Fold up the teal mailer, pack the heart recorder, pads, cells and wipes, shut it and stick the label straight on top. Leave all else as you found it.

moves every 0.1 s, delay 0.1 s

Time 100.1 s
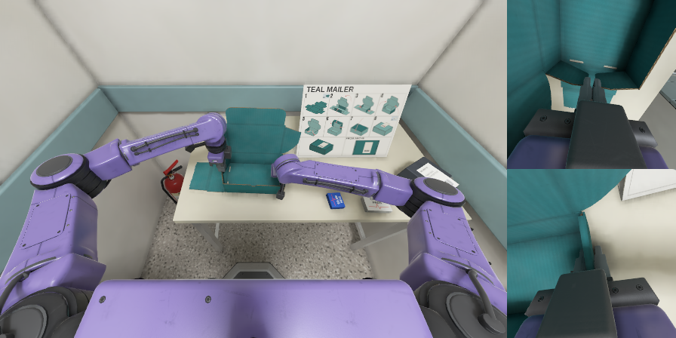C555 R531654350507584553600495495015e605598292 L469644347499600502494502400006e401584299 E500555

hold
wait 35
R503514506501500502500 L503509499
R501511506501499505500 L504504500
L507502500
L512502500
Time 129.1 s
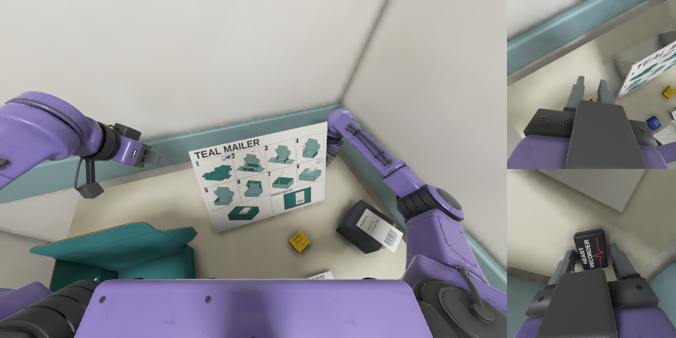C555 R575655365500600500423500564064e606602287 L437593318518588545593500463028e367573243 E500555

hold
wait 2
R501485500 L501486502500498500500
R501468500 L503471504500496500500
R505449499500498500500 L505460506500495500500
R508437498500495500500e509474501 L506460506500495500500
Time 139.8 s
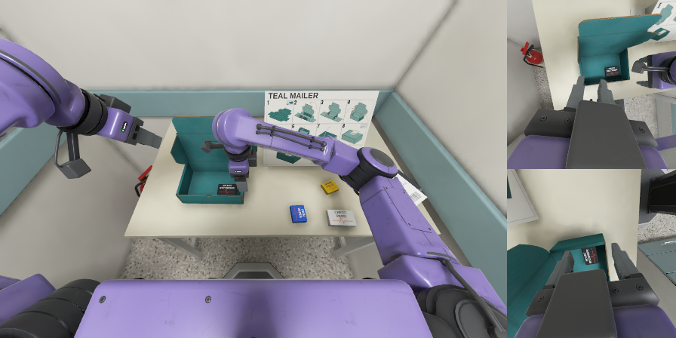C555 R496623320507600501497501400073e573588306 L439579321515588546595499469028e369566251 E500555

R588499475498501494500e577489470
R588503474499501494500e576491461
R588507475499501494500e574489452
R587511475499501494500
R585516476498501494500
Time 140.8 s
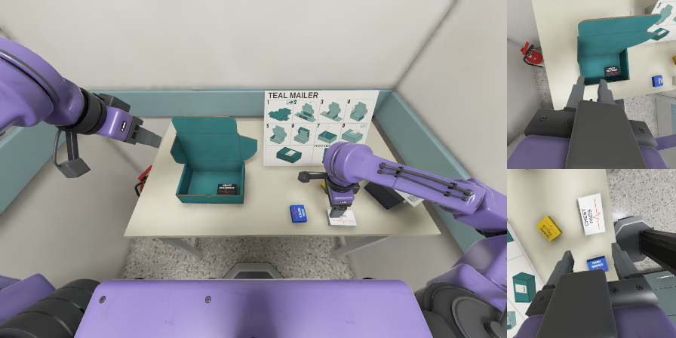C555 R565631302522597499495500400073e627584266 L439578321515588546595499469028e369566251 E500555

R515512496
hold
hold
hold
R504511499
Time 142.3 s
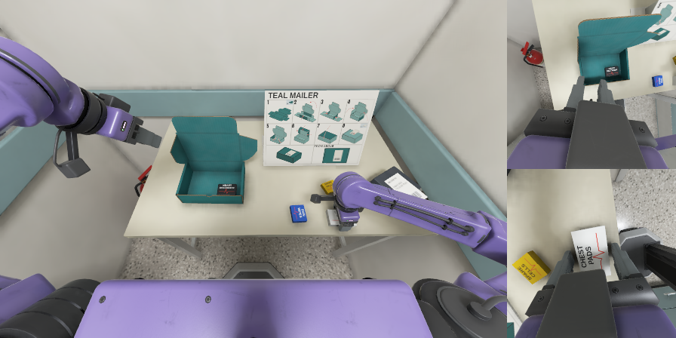C555 R579655299526596499496500400068e632586253 L439578321515588546595499469028e369566251 E500555

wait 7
R499499500
hold
hold
hold
hold
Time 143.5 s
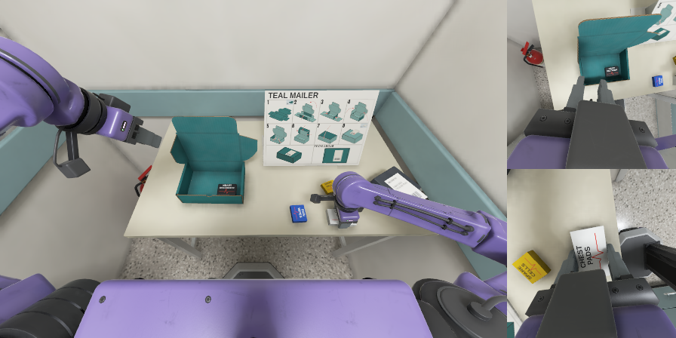C555 R579654299526596499495500400054e632586253 L439579321515588546595499469028e369566251 E500555

R500484500500501500500
R500470500500504501500
R500465500500516501500e500493500
R498471500500529500500e499497506
R496480500500539500500e497502510
R494486501500544500500
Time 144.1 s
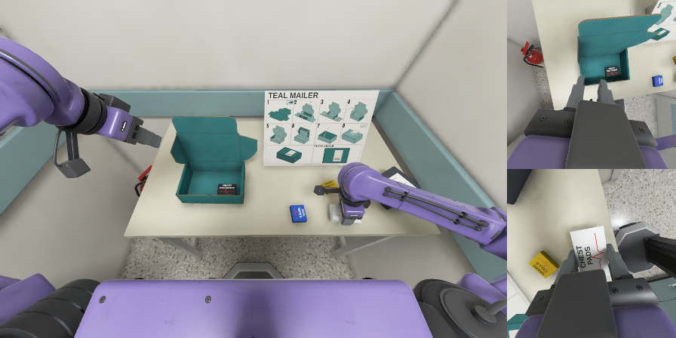C555 R578645299525597495481500402054e632584253 L439579321515588546595499469028e369566251 E500555

R491488501499545500500
R487488501499546500500
R484487501499545500500
R480487502500546500500
R476486503500546500500
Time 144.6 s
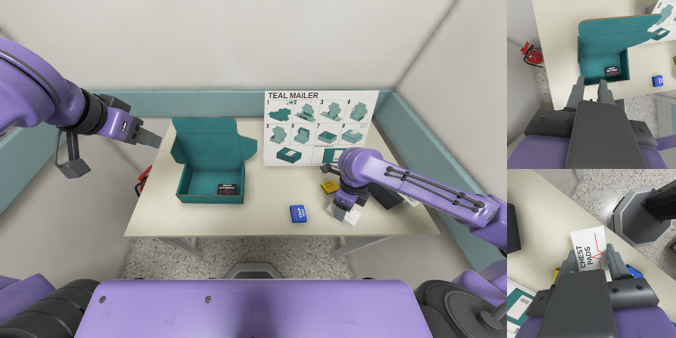C555 R574640300517597481426500432054e631584258 L439579321515588546595500469028e369566251 E500555

R472485503500546500500
R468484504500545500500e493498517
R464483505500545500500e492500518
R459482506500546500500
R453481506499546500500
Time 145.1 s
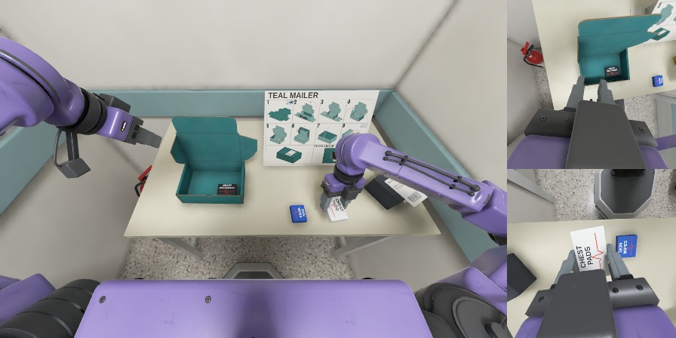C555 R563633301502597475400500491054e628583265 L439578321515588546595500469028e369565251 E500555

R447480507500546500500
R442480509500546500500e480496533
R435480511500546500500
R428481512500545501500
R420482514500544501500e459490548
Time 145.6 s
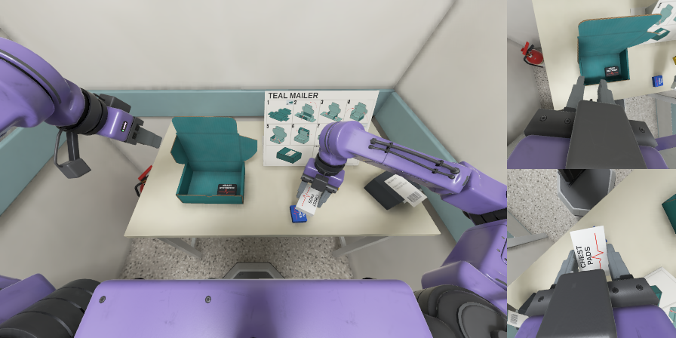C555 R541626305487597478416500554054e622581277 L439579321515588546595500469028e369566251 E500555

R415483515500543501500e449487551
R411486517500540500500e438486551
R410489518500537501500e431484546
R410494519501532501500e426486540
R410499520501528501500e424486532
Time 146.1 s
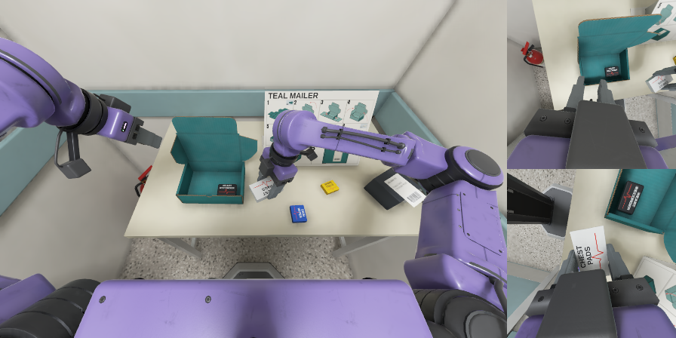C555 R506619311477597489461501592054e600576297 L439579321515588546595500469028e369566251 E500555

R411505522501524501500e420490525
R412511523501521501500e416498518
R415518525501516501500e417504510
R421525525501512501500e420513503
R434527522501508501500e431516497
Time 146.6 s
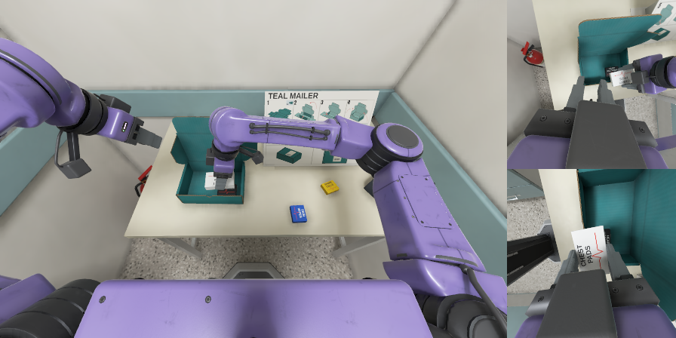C555 R470622320475597497494501600054e567573308 L439579321515588546595500469028e369566251 E500555

R449525519502505501500
R469518512
R485509507
hold
hold
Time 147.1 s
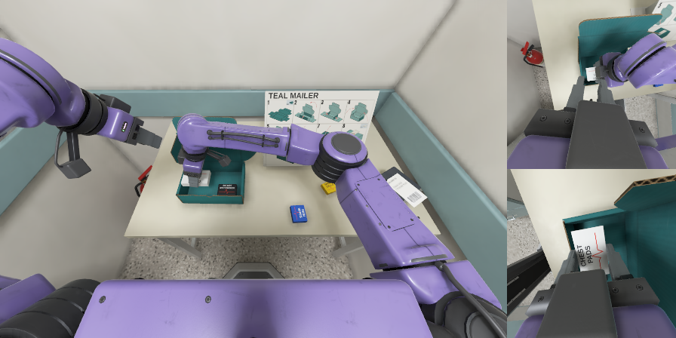C555 R450630327475597500502500600054e546577306 L439579321515588546595499469028e369566251 E500555

hold
R500500500
R500507500
R500519500
R501532500
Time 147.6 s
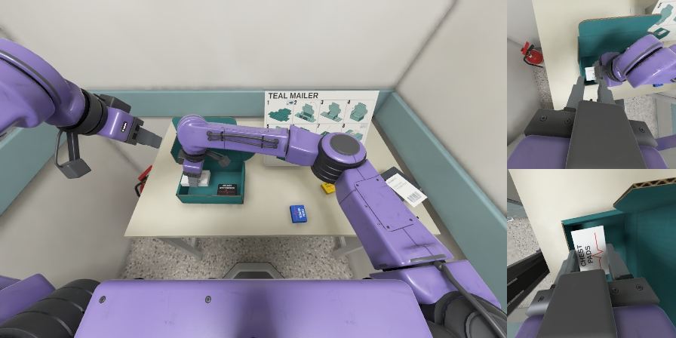C555 R450631327474597501501500600054e546577306 L439579321515588546595499469028e369566251 E500555

R500541500e500523498
R500541500e499524498
R500537499e497521498
R500532500e497517498
R500529500e499516497
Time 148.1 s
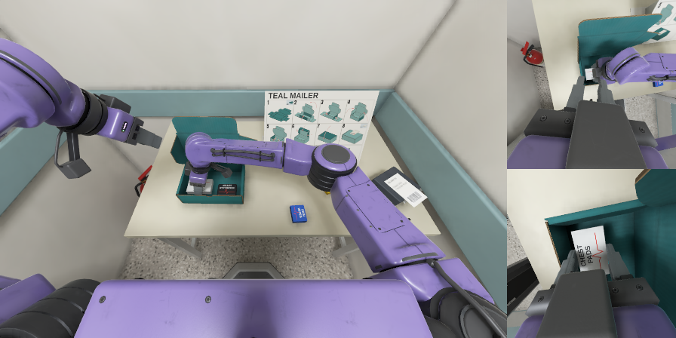C555 R450647327474597501501500600054e545585305 L439579321515588546595499469028e369566251 E500555

R501524500500500500508
hold
R501506500
hold
hold
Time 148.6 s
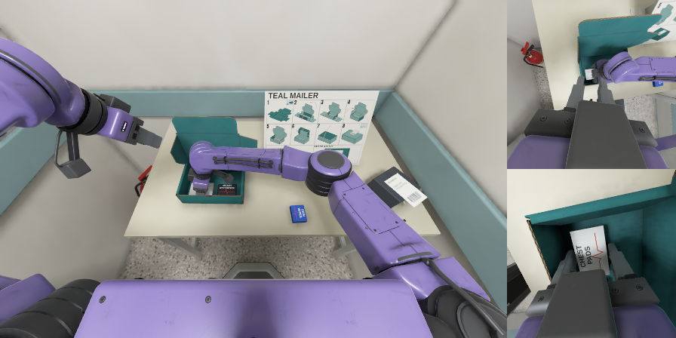C555 R450654327474597501501500600062e544590305 L439579321515588546595499469028e369566251 E500555

R500500500
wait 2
R500486500
R500470500
R501450500e506476504
R504439500500502500500
R519435498500510501500
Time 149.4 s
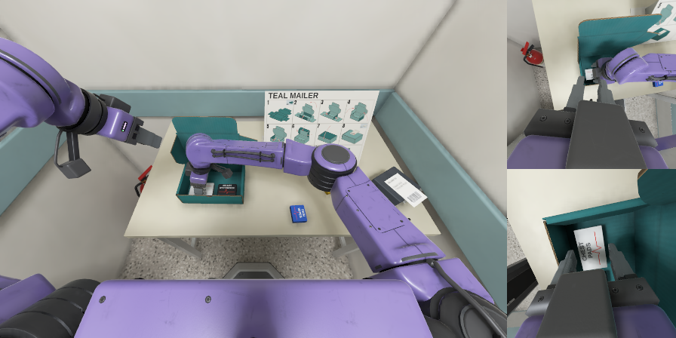C555 R450644327474597501502500600062e545585305 L439579321515588546595499469028e369566251 E500555

R538439498500518501511e543461507
R560452497499523501500e563465505
R575465496499524501500e576471499
R584478495499522501500e582478492
R587487495499521500500e584484484
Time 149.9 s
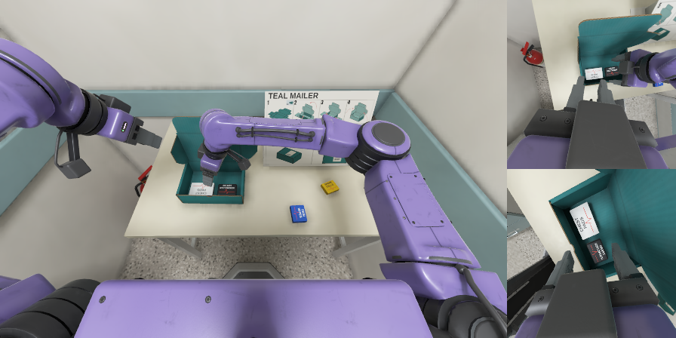C555 R469623326473596508527500596073e563571308 L439579321515588546595499469028e369566251 E500555

R588492495499519500500e581491477
R589496495499518500500e579496469
R589499496500517500500e578500461
R590502496500517500500e574503453
R589505496500517499500e570506446
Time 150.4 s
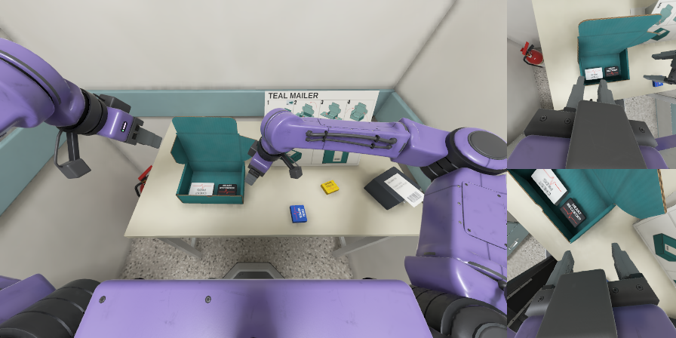C555 R505619325475596515551500586073e598567298 L439579321515588546595499469028e369566251 E500555

R589507496499517499500e565510439
R588510497499517500500e557515434
R588512498499518500500
R588516499500519500500
R588519500500520500500
